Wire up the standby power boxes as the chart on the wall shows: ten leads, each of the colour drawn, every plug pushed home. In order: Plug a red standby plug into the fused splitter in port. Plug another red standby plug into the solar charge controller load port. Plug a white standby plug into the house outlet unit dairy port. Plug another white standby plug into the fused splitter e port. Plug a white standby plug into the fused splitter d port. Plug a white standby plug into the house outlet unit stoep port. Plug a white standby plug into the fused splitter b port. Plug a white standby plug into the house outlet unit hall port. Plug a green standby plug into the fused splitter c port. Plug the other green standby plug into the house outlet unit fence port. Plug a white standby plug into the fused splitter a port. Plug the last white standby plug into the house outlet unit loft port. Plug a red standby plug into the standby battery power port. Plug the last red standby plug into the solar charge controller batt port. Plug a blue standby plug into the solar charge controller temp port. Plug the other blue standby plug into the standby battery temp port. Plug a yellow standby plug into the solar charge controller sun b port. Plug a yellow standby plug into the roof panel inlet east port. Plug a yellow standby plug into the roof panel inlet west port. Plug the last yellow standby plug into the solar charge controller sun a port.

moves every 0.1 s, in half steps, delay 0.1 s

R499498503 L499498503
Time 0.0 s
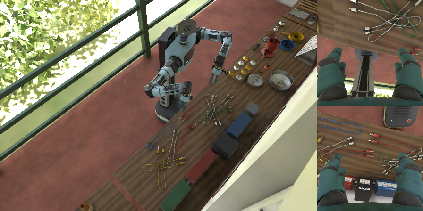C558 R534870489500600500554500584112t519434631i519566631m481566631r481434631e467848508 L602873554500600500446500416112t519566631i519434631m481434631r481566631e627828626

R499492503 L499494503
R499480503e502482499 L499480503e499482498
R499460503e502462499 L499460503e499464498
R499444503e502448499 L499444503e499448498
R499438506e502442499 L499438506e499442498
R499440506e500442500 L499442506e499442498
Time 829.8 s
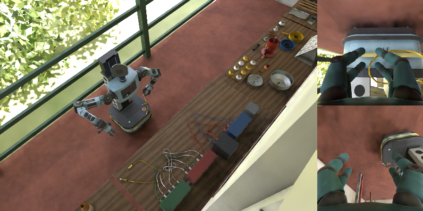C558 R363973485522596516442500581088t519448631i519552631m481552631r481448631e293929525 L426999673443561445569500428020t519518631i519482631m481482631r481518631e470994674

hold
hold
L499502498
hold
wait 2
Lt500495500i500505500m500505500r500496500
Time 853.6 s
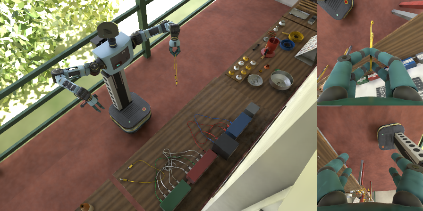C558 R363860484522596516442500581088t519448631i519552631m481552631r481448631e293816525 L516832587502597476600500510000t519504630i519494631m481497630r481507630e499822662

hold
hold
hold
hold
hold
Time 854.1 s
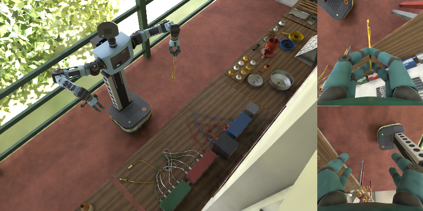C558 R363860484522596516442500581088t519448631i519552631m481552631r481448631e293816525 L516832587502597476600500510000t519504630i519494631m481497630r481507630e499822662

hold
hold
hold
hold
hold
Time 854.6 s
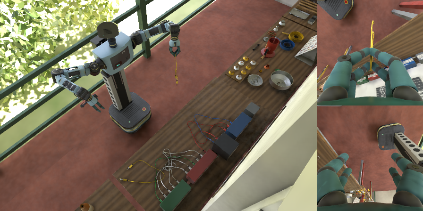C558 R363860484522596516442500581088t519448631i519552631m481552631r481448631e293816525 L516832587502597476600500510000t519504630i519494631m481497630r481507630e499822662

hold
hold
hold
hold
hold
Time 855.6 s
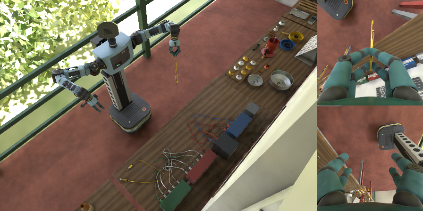C558 R363860484522596516442500581088t519448631i519552631m481552631r481448631e293816525 L516832587502597476600500510000t519504630i519494631m481497630r481507630e499822662

hold
hold
hold
hold
hold
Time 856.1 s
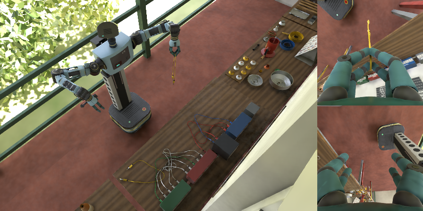C558 R363860484522596516442500581088t519448631i519552631m481552631r481448631e293816525 L516832587502597476600500510000t519504630i519494631m481497630r481507630e499822662

hold
hold
hold
hold
hold
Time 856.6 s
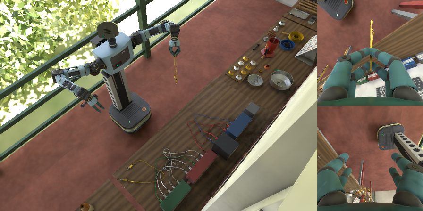C558 R363860484522596516442500581088t519448631i519552631m481552631r481448631e293816525 L516832587502597476600500510000t519504630i519494631m481497630r481507630e499822662

hold
hold
hold
hold
hold
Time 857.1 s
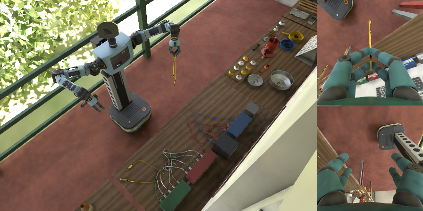C558 R363860484522596516442500581088t519448631i519552631m481552631r481448631e293816525 L516832587502597476600500510000t519504630i519494631m481497630r481507630e499822662

hold
hold
hold
hold
hold
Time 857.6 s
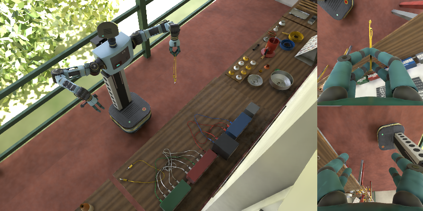C558 R363860484522596516442500581088t519448631i519552631m481552631r481448631e293816525 L516832587502597476600500510000t519504630i519494631m481497630r481507630e499822662

hold
hold
hold
hold
hold
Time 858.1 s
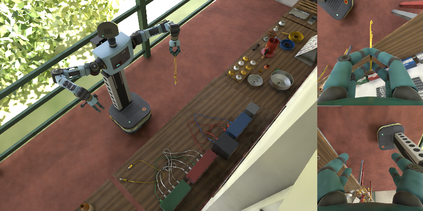C558 R363860484522596516442500581088t519448631i519552631m481552631r481448631e293816525 L516832587502597476600500510000t519504630i519494631m481497630r481507630e499822662

hold
hold
hold
hold
hold
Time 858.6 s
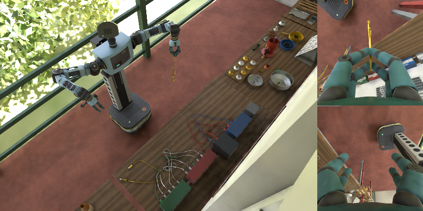C558 R363860484522596516442500581088t519448631i519552631m481552631r481448631e293816525 L516832587502597476600500510000t519504630i519494631m481497630r481507630e499822662

hold
hold
hold
hold
hold
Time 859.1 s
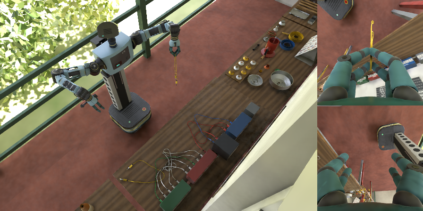C558 R363860484522596516442500581088t519448631i519552631m481552631r481448631e293816525 L516832587502597476600500510000t519504630i519494631m481497630r481507630e499822662

hold
hold
hold
hold
hold
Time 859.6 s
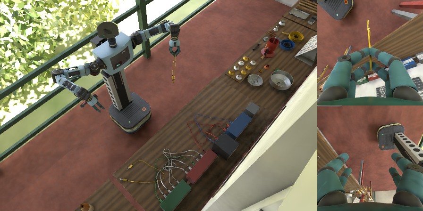C558 R363860484522596516442500581088t519448631i519552631m481552631r481448631e293816525 L516832587502597476600500510000t519504630i519494631m481497630r481507630e499822662

hold
hold
hold
B501501500
B506503500
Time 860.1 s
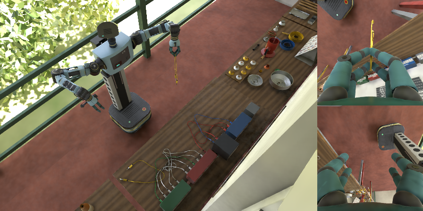C558 R363860484522596516442500581088t519448631i519552631m481552631r481448631e293816525 L516832587502597476600500510000t519504630i519494631m481497630r481507630e499822662

B513507500
B521512500
B529516500
B537520500
B543524501
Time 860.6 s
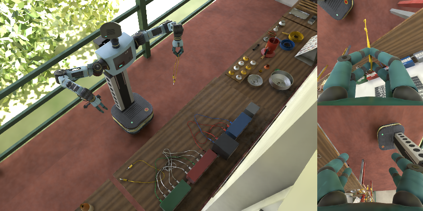C558 R372860482522596515442500581088t519448631i519552631m481552631r481448631e303816522 L525832585502597476600500510000t519504630i519494631m481497630r481507630e509822659

B548527501
B552529500
B556531500
B559533500
B560533500
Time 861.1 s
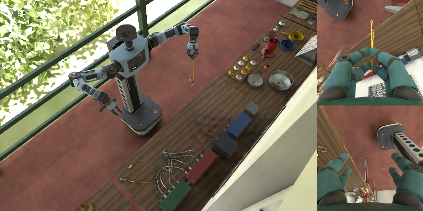C558 R402860474522596516442500581088t519448631i519552631m481552631r481448631e332816514 L555832577502597476600500510000t519504630i519494631m481497630r481507630e538822651

B561534501
B560534501
B559533500
B556531500
B552529501
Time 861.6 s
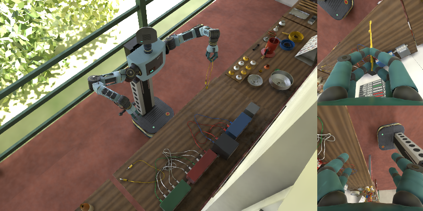C558 R439860464522596516442500581088t519448631i519552631m481552631r481448631e369816504 L592832567502597476600500510000t519504630i519494631m481497630r481507630e575822642

B548526501
B543523500
B536520500
L494498502 B529516500
B521512500
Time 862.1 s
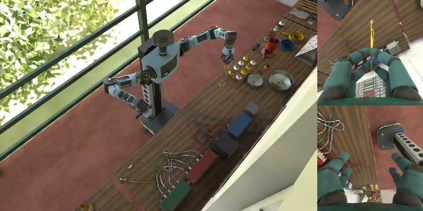C558 R467860457521596516442500581088t519448631i519552631m481552631r481448631e396816497 L620832560502597476599501510000t519504630i519494631m481497630r481507630e602822635

B514508500
hold
hold
B500500500
B502501500
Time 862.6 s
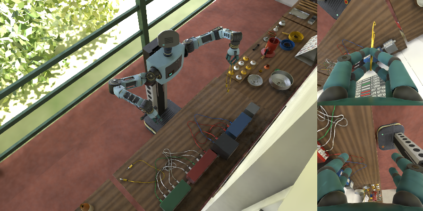C558 R474860455521596516442500581088t519448631i519552631m481552631r481448631e403816495 L627832559502597476599500510000t519504630i519494631m481497630r481507630e609822633

B503502500
B504502500
B505503500
B506503500
B506503500
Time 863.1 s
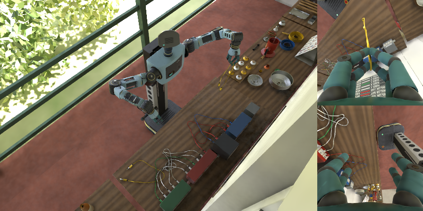C558 R476860454521596516441500581088t519448631i519552631m481552631r481448631e406816494 L629832558502597476599500510000t519504630i519494631m481497630r481507630e611822632

B507504500
B508505500
B508504500
B508504500
B509505500
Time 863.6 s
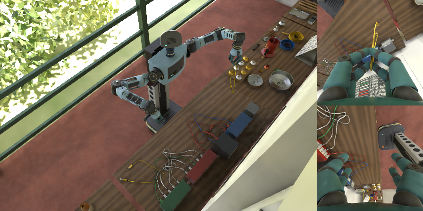C558 R480860453522596516442500581088t519448631i519552631m481552631r481448631e410816493 L633832557502597476599500510000t519504630i519494631m481497630r481507630e615822631

B509505500
B509505500
B509505500
B510506500
B510505500
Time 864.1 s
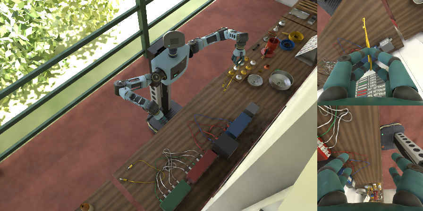C558 R486860452522596516442500581088t519448631i519552631m481552631r481448631e415816492 L638832555502597476599500510000t519504630i519494631m481497630r481507630e621822630

B509505500
B508505500
B508505500
B508504500
B508504500
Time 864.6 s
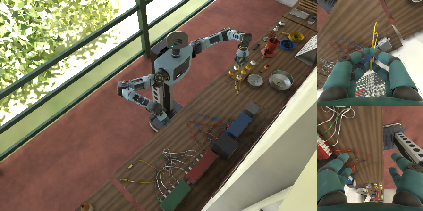C558 R491860450522596516442500581088t519448631i519552631m481552631r481448631e421816491 L644832554502597476599500510000t519504630i519494631m481497630r481507630e626822628

B507504500
B506504500
B506503500
B505503500
B504502500
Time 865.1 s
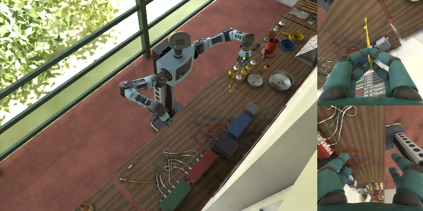C558 R495860449522596516442500581088t519448631i519552631m481552631r481448631e425816489 L648832553502597476599500510000t519504630i519494631m481497630r481507630e630822627

B503502500
B502501500
B501501500
hold
B501500500
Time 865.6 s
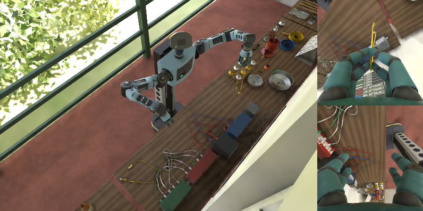C558 R497860449522596516442500581088t519448631i519552631m481552631r481448631e427816489 L649832552502597476599500510000t519504630i519494631m481497630r481507630e632822627

hold
B502501500
B503502500
B504502500
B504502500
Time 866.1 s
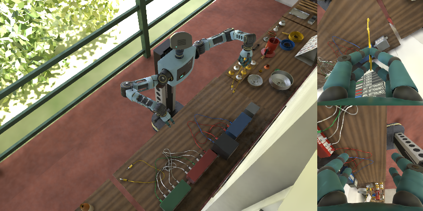C558 R498860448522596516442500581088t519448631i519552631m481552631r481448631e428816489 L650832552502597476599500510000t519504630i519494631m481497630r481507630e633822626

B504502500
B504502500
B504503500
B504503500
B504502500
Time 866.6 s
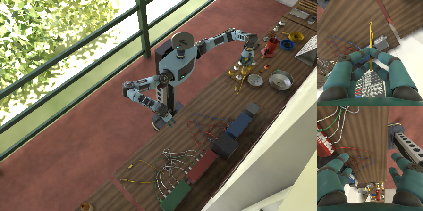C558 R500860448522596516442500581088t519448631i519552631m481552631r481448631e430816488 L653832551502597476599500510000t519504630i519494631m481497630r481507630e635822626

B504502501
B504502501
hold
B502501499
hold
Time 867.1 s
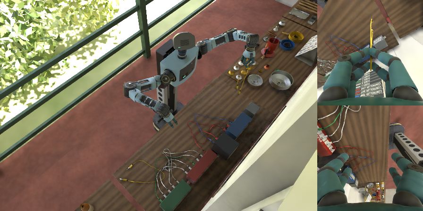C558 R503860447521596516441500581088t519448631i519552631m481552631r481448631e432816487 L655832551502597476599500510000t519504630i519494631m481497630r481507630e637822625

hold
hold
hold
hold
hold
